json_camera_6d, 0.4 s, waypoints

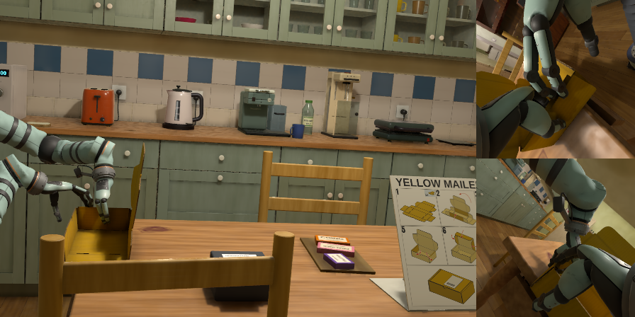R -461 147 1590, 32 89 33, 83 -43 35, 75, tips 13 -3 105, 18 81 106, 3 89 105. L -377 174 1615, 11 96 26, -16 -25 96, 3, tips 11 -31 103, 14 -46 103, 3 -47 103. Base. Camera 460, 8 -99 -14
{"right": {"position": [-0.461, 0.147, 1.590], "rotation": [-0.456, -0.158, 0.876, 0.830, -0.429, 0.355], "gripper": 0.075, "thumb": [0.013, -0.003, 0.105], "index": [0.018, 0.081, 0.106], "middle": [0.003, 0.089, 0.105]}, "left": {"position": [-0.377, 0.174, 1.615], "rotation": [-0.980, 0.149, -0.129, -0.163, -0.245, 0.956], "gripper": 0.003, "thumb": [0.011, -0.031, 0.103], "index": [0.014, -0.046, 0.103], "middle": [0.003, -0.047, 0.103]}, "base": [0.000, 0.000, 0.000]}

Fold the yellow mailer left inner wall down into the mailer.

{"right": {"position": [-0.461, 0.156, 1.591], "rotation": [-0.454, -0.163, 0.876, 0.843, -0.396, 0.363], "gripper": 0.060, "thumb": [0.013, -0.001, 0.105], "index": [0.018, 0.080, 0.106], "middle": [0.004, 0.083, 0.106]}, "left": {"position": [-0.379, 0.194, 1.618], "rotation": [-0.981, 0.144, -0.130, -0.163, -0.248, 0.955], "gripper": 0.000, "thumb": [0.016, -0.060, 0.089], "index": [0.017, -0.032, 0.096], "middle": [0.004, -0.041, 0.101]}, "base": [0.000, 0.000, 0.000]}
